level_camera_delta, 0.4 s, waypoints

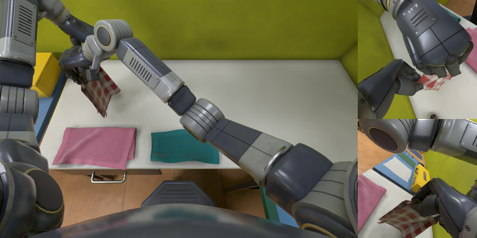R -324 417 366, -29 95 7, -95 -29 5, 0, tips 14 35 125, 23 51 126, 4 50 127, -12 48 122, -28 49 109. L -321 417 471, -29 96 7, -96 -29 -2, 0, tips 16 -37 126, 22 -52 126, 5 -50 127, -12 -47 122, -27 -49 109. Base. Head 0 62. Camera 1440, 0 88 47, 100 0 0

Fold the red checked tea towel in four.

R525512500500500503500t505533485i496484491m501488493r500500500l500500500 L526511500501500503500t503465483i497519491m500513493r500500500 E500500
